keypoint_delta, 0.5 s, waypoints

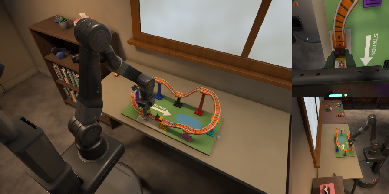R -15 812 716, -1 100 1, 52 0 85, 26. Base. Camera 1706, -2 70 72, 100 2 0

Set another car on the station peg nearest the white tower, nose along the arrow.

R499521501513499521485499476 B500500500
